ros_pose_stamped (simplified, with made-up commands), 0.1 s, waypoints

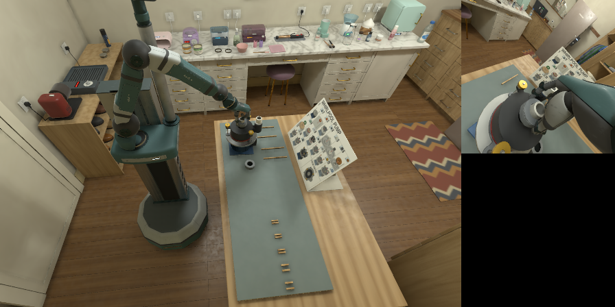R -21 541 1096, 0 0 -100, -12 99 0, 23, tips -4 19 125, 35 69 126, 6 45 69. Base. Camera 852 393 1921, -62 6 -78, 11 99 0
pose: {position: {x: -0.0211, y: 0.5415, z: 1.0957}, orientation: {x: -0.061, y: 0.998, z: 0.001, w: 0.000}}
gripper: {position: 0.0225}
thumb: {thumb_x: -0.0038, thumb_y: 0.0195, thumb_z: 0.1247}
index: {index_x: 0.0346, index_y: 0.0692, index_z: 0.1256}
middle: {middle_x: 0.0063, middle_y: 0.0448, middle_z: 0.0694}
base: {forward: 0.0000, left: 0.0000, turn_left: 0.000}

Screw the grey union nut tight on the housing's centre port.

pose: {position: {x: -0.0212, y: 0.5420, z: 1.0953}, orientation: {x: -0.058, y: 0.998, z: -0.002, w: 0.000}}
gripper: {position: 0.0105}
thumb: {thumb_x: 0.0092, thumb_y: 0.0285, thumb_z: 0.1237}
index: {index_x: 0.0246, index_y: 0.0602, index_z: 0.1226}
middle: {middle_x: 0.0063, middle_y: 0.0448, middle_z: 0.0695}
base: {forward: 0.0002, left: 0.0000, turn_left: 0.000}
